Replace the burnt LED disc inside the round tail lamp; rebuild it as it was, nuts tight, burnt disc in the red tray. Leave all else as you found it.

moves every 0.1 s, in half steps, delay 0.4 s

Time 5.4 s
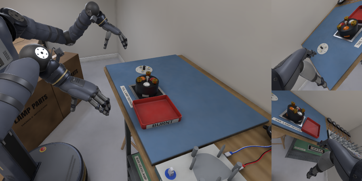C536 R459592356500600500600500506096t515488623i521606624m504606625r487607622l472604602e418567278 L469584478500600500400500494096t515512623i521394624m504394625r488393622l472396602e390582512

hold
B505500494
B518500480
B534499462
R511506497 L513506496 B546498448
L515506492 B552497442
R503504495 B550497445
R495498497 B541498455
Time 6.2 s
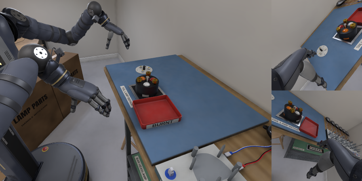C536 R461591352501600500600499502096t515488623i521606624m504606625r487607622l472604602e418567277 L475583474501600500400501498096t515512623i521394624m504394625r487393622l472396602e396582511

B526499472
L490496506
R494494508 L491496509
hold
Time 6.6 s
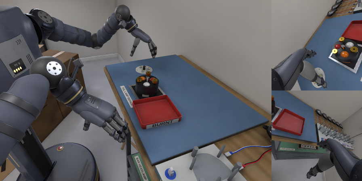C536 R477592331499600500599501485096t515488623i521606624m504606625r487607622l472604602e419567265 L512584448499600500401499515096t515512623i521394624m504394625r488393622l472396602e436582499

hold
R505504496
L504502497
hold
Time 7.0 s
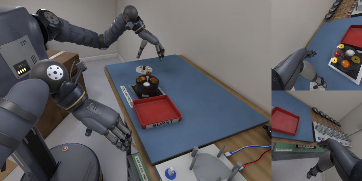C536 R478591327500600500598500482096t515488623i521606624m504606625r487607622l472604602e420567262 L516583444500600500402500518096t515512623i521394624m504394625r488393622l472396602e448582495

hold
hold
Lr500504501
Li501500500m501500500r500524499l501512505
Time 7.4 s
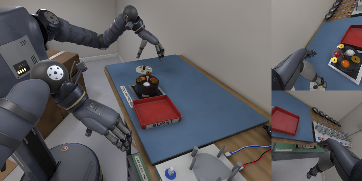C536 R479592327500600500598500482096t515488623i521606624m504606625r487607622l472604602e420567262 L517584444500600500402500518096t515512623i521394624m504394625r488393622l472396602e447582495

Li502500500m502500500r501557481l504543504
Li502500500r502558455l507562480
Lr503536451l505548456
Lr501510469l502520458
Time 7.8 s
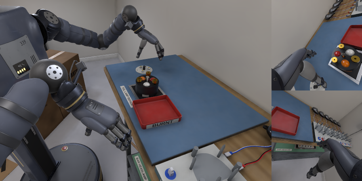C536 R478592327500600500598500482096t515488623i521606624m504606625r487607622l472604602e420567262 L516584444500600500402500518096t515512623i521394624m504394625r488396622l472396603e447582495

Ll500501477
Lr500500495l501500494
R500494500 L498500499500506500500t500495501i500509501m500506500r500499496l501499497
R498478499 L500500496500522500500t500488501i500515501m500512500
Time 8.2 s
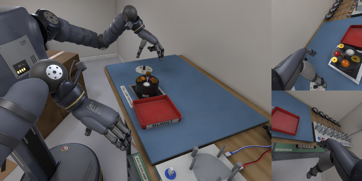C536 R478592327500600500598500482096t515488623i521606624m504606625r487607622l472604602e420567262 L516583444500600500402500518096t515512623i523394624m506394625r490460575l479462574e447582495

R495460493 L499502493500542500500t500488501i501513500m500512500
R488440480 L498502490500562500500t500487500i501511500m500512500
R480432465 L499502488500576500500t500488500i500512500m500512500
R468442445 L498502486500580500500t500487500i500513500m500512500
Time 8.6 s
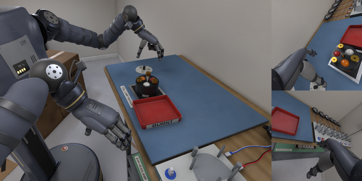C536 R478591327500600500598500482096t515488623i521606624m504606625r487607622l472604602e420567262 L516584444500600500402500521095t515509624i523401625m506398625r490460567l479461560e447582495

R461458432 L498502486498582499500t500488500i500512500m500512500
R456470428 L498502486500584500500t500489500i500511500m500512500
R460478434 L498502486500584500500t500490500i500505500m500511500
R470484450 L498504486500584500500t500496500i500503500m500505500
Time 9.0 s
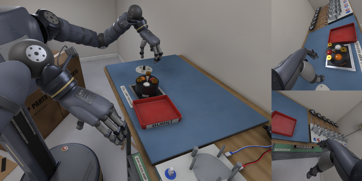C536 R475578322500600500598500482096t515488623i521606624m504606625r487607622l472604602e419562259 L516584441500600501423499564061t515492624i524418625m506414625r490460566l479461560e447581496

R481488467 L498504486500584500500t500497500m500503500e542468472
R492494485 L501504485501582498500t500499500e540446485
L500504487499582497500t501490498i499506499m500506498r500500498l500500499e541434485
L499504488498582499500t500498500i500501500m500501500r500500499l500501500e541434478
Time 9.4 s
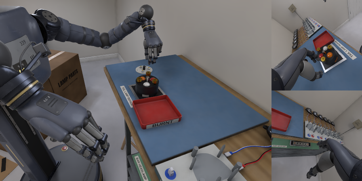C536 R466572307500600500598500482096t515488623i521606624m504606625r487607622l472604602e401556251 L516585438499600500475500597035t515479624i524429625m506429625r490460566l479461560e453579491

L500502487500582500500i500499500l500500501e542434468
L498502486500584500500r500500501l500500501e541434460
L498504486500582500500e537430459
L498504486500576500500e532420460
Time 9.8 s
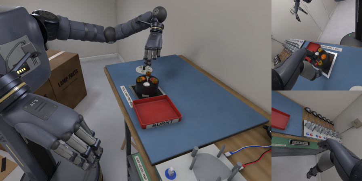C536 R465571304500600500598500482096t515488623i521606624m504606625r487607622l472604602e395554249 L516586435500600500536500593025t516473624i523433625m506433624r490460565l479461559e462569487

Re500500500 L498504487501572498500e525412461
R498500499 L498504487501572498500e521412455
L498506490500576500500e517416446
L499508488500578500500e514428442
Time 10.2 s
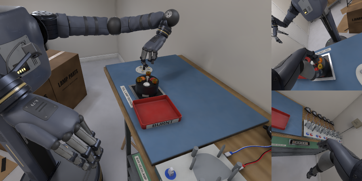C536 R465571304500600500598500482096t515488623i521606624m504606625r487607622l472604602e395554249 L515586432500600500583500556030t515476624i524431625m506431625r490460566l478461560e470555479

L499512488502578501500e507448447
L497514492502560501500e505472464
L499516497500532500500
L500512500500512500500
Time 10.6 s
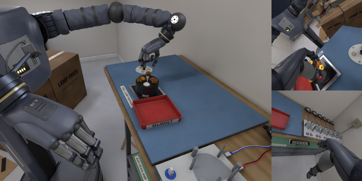C536 R465571304500600500598500482096t515488623i521606624m504606625r487607622l472604602e395554249 L515587429501600499600499505030t515476624i524431625m506431625r490460566l478461560e475536469

L500508500500504500500
hold
hold
R500500500
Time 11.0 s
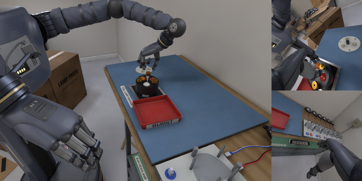C536 R465571304500600500598500482096t515488623i521606624m504606625r487607622l472604602e395554249 L515590428500600500595500469030t515476624i524431625m506431625r490460566l478461560e476529461

hold
hold
L501514503
L500528504
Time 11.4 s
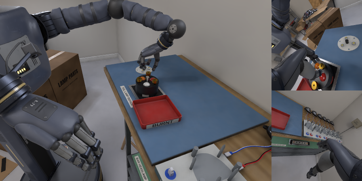C536 R465571304500600500598500482096t515488623i521606624m504606625r487607622l472604602e395554249 L515590427500600500595500468030t515476624i524431625m506431625r490460566l478461560e476530461

L501530503
L502524501
L500516500
L498510499
hold
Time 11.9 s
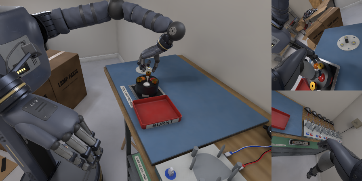C536 R465571304500600500598500482096t515488623i521606624m504606625r487607622l472604602e395554249 L515593428500600500595500468030t515476624i524431625m506431625r490460566l478461560e477532461

hold
hold
Lt500494500i500505500m500505500
L496498500
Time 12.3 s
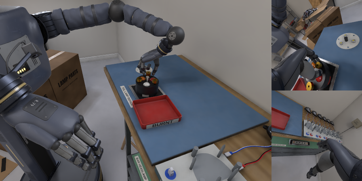C536 R465571304500600500598500482096t515488623i521606624m504606625r487607622l472604602e395554249 L515597428500600500595500468030t515476624i524431625m506431625r490460566l478461560e477534461

L496498500500498500500t500494500i500505500m500505500
Lt499500500i500505500m500505500
Lt500500499i500505500m500505500
Li500501500m500503500
Lt501486497i499504499m500504498r500500499l501500499
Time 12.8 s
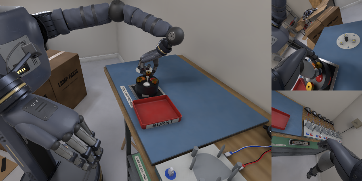C536 R465571304500600500598500482096t515488623i521606624m504606625r487607622l472604602e395554249 L515597428500600500595500468022t515472625i524435625m506436625r490460566l478461560e477534462

L501500498500502500500t502475493i498508497m500508496r500500497l501500497
Lt503469489i498513495m500512494
Li498514495r500500497l501500497
Li498515495m499513494r500500497l501500497
L499500502t502475491i498513496m499512495
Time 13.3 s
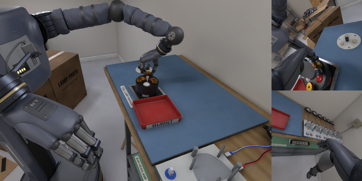C536 R465571304500600500598500482096t515488623i521606624m504606625r487607622l472604602e395554249 L515597428500600500595500469018t515471624i524438626m506439626r490460566l479461559e477534462

Lt502480493i498511496m500509496r500500497l500500498
Ll500500498
L501500503500494500500r500499497l500499498
L501500503500486500500t502479493l500499498
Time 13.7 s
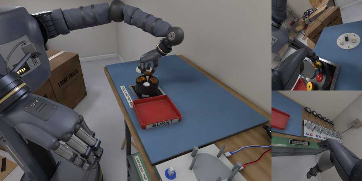C536 R465571304500600500598500482096t515488623i521606624m504606625r487607622l472604602e395554249 L515597428500600500595500468015t515469624i524438625m506440625r490460561l479461555e477534462

L503500504500476500500t502478493i497512496r500499498e497498505
L504500505500464500500t503475491i497513496m499510495l500499499
L503500504500448500500t504473490i497514495m499512494r500499499l500499499
L501500503500442500500t506472489i497515494m499514493l500499499
L502500501500462500500r500499499l500499499
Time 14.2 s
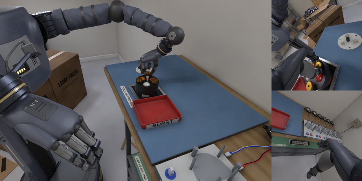C536 R465571304500600500598500482096t515488623i521606624m504606625r487607622l472604602e395554249 L515597428500600500596500473016t515470624i524438625m506440625r490460558l479460553e477534462

Lr499499499
hold
Lt509473489r500499500
L500498500498496499500t509474490i498513495m500513494
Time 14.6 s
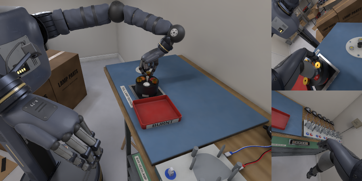C536 R465571304500600500598500482096t515488623i521606624m504606625r487607622l472604602e395554249 L515597428500600500600500507015t512468624i524438625m506439625r490459557l478459551e476535466

L500498500498476499500t509477492i498512496m500512495e494494515
L500500500500452500500t508479493m500511495
L499500502500426500500t507480493
L499500502500406500500t506481494i497511496m500509496e467496573
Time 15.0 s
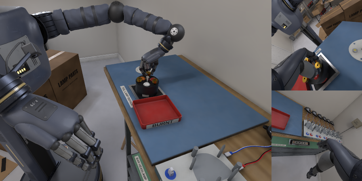C536 R465571304500600500598500482096t515488623i521606624m504606625r487607622l472604602e395554249 L515597428500600500599500512015t512468624i524438625m505439625r490458556l478458551e476536467

L499498502500398500500t506481494
L499498502500396500500e448488583
L499498502498396499500t506482494
L497500501498396499500m500508497e438488576
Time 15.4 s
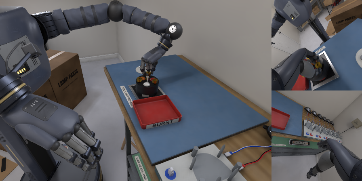C536 R465571304500600500598500482096t515488623i521606624m504606625r487607622l472604602e395554249 L515597428500600500590499544015t515469624i525438625m506440625r490457556l478458551e473536473

L497498501498398499500
L498498499500402500500e446472548
L496500498500414500500
L496498498498426499500
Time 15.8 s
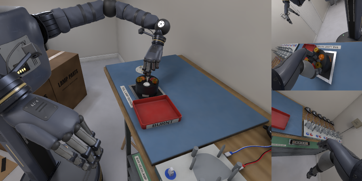C536 R465571304500600500598500482096t515488623i521606624m504606625r487607622l472604602e395554249 L515597428500600501535499594016t515469624i524438625m506440625r490457556l478458551e463533490

L497498496498432499500e478452502
L497498496500438500500
L496498498503442499500t503482495i498511497m500506497e494462490
L496500495503444499500e499490497
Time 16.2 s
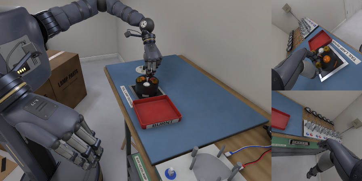C536 R465571304500600500598500482096t515488623i521606624m504606625r487607622l472604602e395554249 L515597429499600501465499594015t517469624i524438625m506440625r490457556l478458551e451528501

L497500496500442500500e504512502
L497500496500434500500e512530502
L497500496503424499500e522540496
L499500497503412499500e539536477
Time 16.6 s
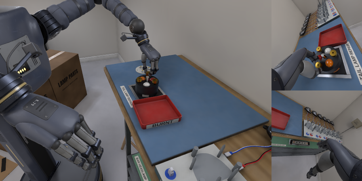C536 R465571304500600500598500482096t515488623i521606624m504606625r487607622l472604602e395554249 L515597429499600500426499568016t516469624i524438625m506440625r490457556l478458551e448520501

L500500496503402499500
L500500496502398501500t505482494m500508497
L502500496503398499500e562484420
L502500496503396499500
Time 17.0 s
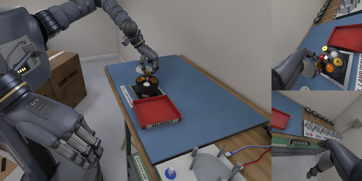C536 R465571305500600500598500482096t515488623i521606624m504606625r487607622l472604602e395554249 L515597429499600500403499525016t515469625i524438626m506439625r490457556l478458551e450525501

L502500496502396501500m500507497e554492413
L504500497502396501500e546492416
L504500497502396501500
L504500497502396501500e532510431
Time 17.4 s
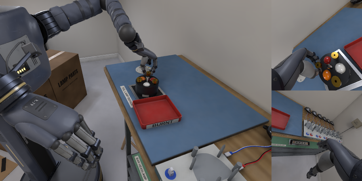C536 R465571304500600500598500482096t515488623i521606624m504606625r487607622l472604602e395554249 L515597429499600499411499454016t515470625i524438626m506440625r490457556l478458551e462525489

L504500497502398501500e525502434
L504500497502410501500e518496444
L503500499502430501500e511492458
L503500499502458501500
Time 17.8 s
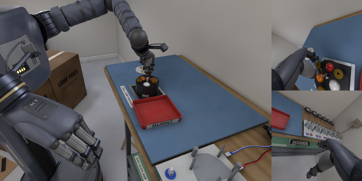C536 R465571304500600500598500482096t515488623i521606624m504606625r487607622l472604602e395554249 L515597428500600499469499405016t515469625i524438626m506440625r490457556l478458551e471525472

L503500499500482500500e503494486
hold
hold
Lt506483495
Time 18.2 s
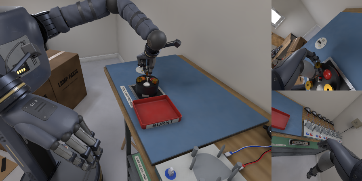C536 R465571304500600500598500482096t515488623i521606624m504606625r487607622l472604602e395554249 L515597428500600500533499406015t515469624i524438626m506439625r490457556l478458551e475524461

Lt503492498i499505498m500503499
L504500500502506501500t499500500i500499500m500499500
L504500502502518501500t500502500i500499500m500498500
L502500501500536500500t500503500i500498500m500498500
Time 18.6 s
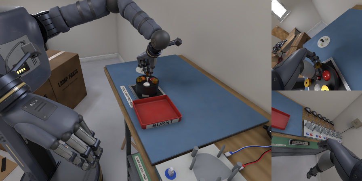C536 R465571304500600500598500482096t515488623i521606624m504606625r487607622l472604602e395554249 L515597428501600500541499409015t515469624i524438626m506439625r490457556l478458551e475524460

L502500501500568500500t500504500i500497500m500497500
L502500501500596500500i499495500m500494500r500501502l500501502e481474537
L499500502500608500500t500502500i499497500m501495500r500503504l500501503
L497500501500610500500m501497500r500502506l501502506
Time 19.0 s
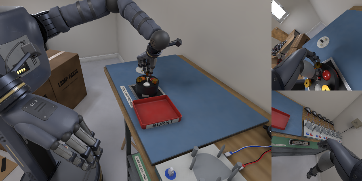C536 R465571304500600500598500482096t515488623i521606624m504606625r487607622l472604602e395554249 L515597428500600500536500407019t515471625i525436626m506438625r490457556l478458551e475523460

L497500501500608500500r500501504l501501504e464502578
L500500500500608500500m500501500l500500503
L500500500500610500500r500500502l500500502e449532598
L499500502500610500500
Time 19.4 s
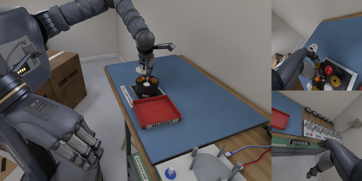C536 R465571304500600500598500482096t515488623i521606624m504606625r487607622l472604602e395554249 L515597428500600500474500403027t515474625i524432626m506432625r490459558l478459553e471519468

L499500502498606499500r500500502
L499498502498604499500r500500502l500500501
L499500502498592499500r500500502
L501500503498580499500
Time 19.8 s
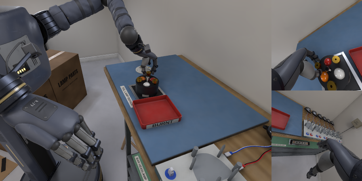C536 R465571304500600500598500482096t515488623i521606624m504606625r487607622l472604602e395554249 L515597428499600500412499453028t515474625i524432626m506432625r490460563l478460557e462522486

L504500502500574500500l501501501e479506518
L504500502500570500500
L502500501500568500500
L502500501500568500500
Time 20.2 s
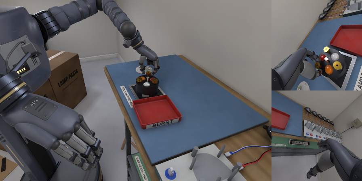C536 R465571304500600500598500482096t515488623i521606624m504606625r487607622l472604602e395554249 L515597428500600501403499526028t515474625i524432626m506432625r490460565l478460559e450528502

L502500501498572499500
L500500500498576499500
L500500500500580500500
L500500500500592500500
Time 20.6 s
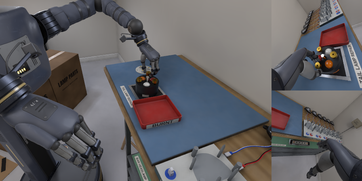C536 R465571304500600500598500482096t515488623i521606624m504606625r487607622l472604602e395554249 L515597428499600501430499571028t515474625i524432626m506432625r490460566l479461560e448530504

L500502500500604500500e559514443
L501502498500610500500
L501500498500610500500
L496502498500612500500e562508411
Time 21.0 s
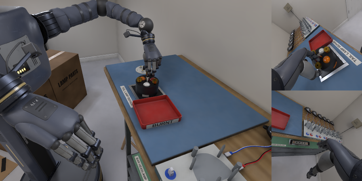C536 R465571304500600500598500482096t515488623i521606624m504606625r487607622l472604602e395554249 L515597429500600501477499597028t515474625i524432626m506432625r490460566l479461560e452536501

L496502498501612498500m500495501
L501500498504610497500m500498500e545492409
L500502500503608499500
L502500501503592499500
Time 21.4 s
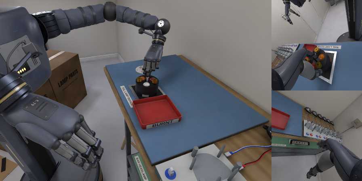C536 R465571304500600500598500482096t515488623i521606624m504606625r487607622l472604602e395554249 L516597429500600500552500585026t515474625i524432626m506436624r490460566l479461560e465539487

L500500500503568499500
L501500503503538499500
hold
hold
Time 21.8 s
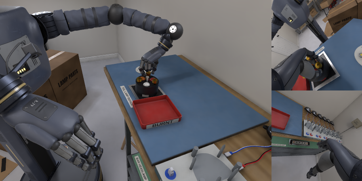C536 R465571304500600500598500482096t515488623i521606624m504606625r487607622l472604602e395554249 L515597428500600499598500520028t515475625i524432626m506431625r490460566l479461560e475539469

L500500500
Lt500496500i500505500m500503500
Lt500494500i500506500m500505500
Lt500494500i500506500m500505500
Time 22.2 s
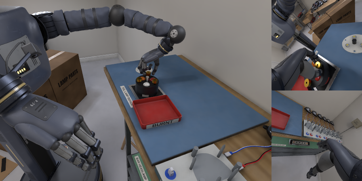C536 R465571304500600500598500482096t515488623i521606624m504606625r487607622l472604602e395554249 L515597428500600499599500488028t515475625i524432626m506431625r490460566l479461560e477539464

L500500500500498500500t500495500i500502500m500505500
Lt500500499m500505500
L500500500500498500500t500496499i499505499m500501500
L499500502501496498500t501489497i499508498m500504498r500500498l500500498e498492504
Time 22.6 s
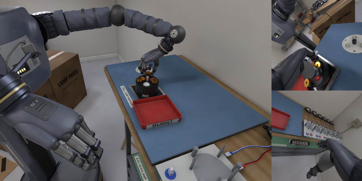C536 R465571304500600500598500482096t515488623i521606624m504606625r487607622l472604602e395554249 L515597428500600500599500488020t515470625i524435626m506435625r490460566l479461560e477539464

L502500501500484500500t502483495i498510497m500506497r500500497e497494505
L502500501500468500500l501500497
L500500500500436500500t503484495i498510497m499507497r500500497
L499500502500408500500t503484495i499511497r500500497l501499497e475504561
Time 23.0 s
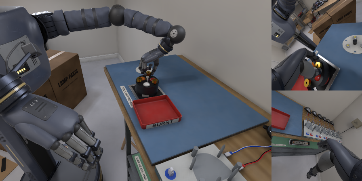C536 R465571304500600500598500482096t515488623i521606624m504606625r487607622l472604602e395554249 L515597428500600500599500490018t515470625i524437626m506437626r490460566l479461560e477539464

L499500502498394499500r500500497
L499498502500390500500t503482494m500507497r500500497l500500498
L499498502500390500500r500500497l500500498e446496591
L499500502498390499500i497511496l500500498
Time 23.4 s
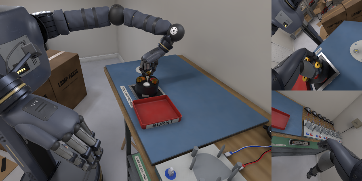C536 R465571304500600500598500482096t515488623i521606624m504606625r487607622l472604602e395554249 L515597428500600500597500525016t514468624i524437626m506438625r490460562l479461556e475539468

L497500501498390499500r499499498l500499498e431488586
L498500499500392500500
L498498499500402500500e443478554
L498498499498414499500t504482494r500499499l500499499e453472539
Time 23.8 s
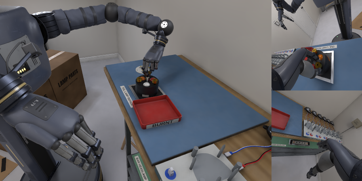C536 R465571304500600500598500482096t515488623i521606624m504606625r487607622l472604602e395554249 L515597428500600501549499587016t514468624i525437626m506438625r491460559l479460553e467539486

L498500499500420500500
L498498499500426500500
L499498497500432500500t505482494r500498499
L499500497500434500500e494494503
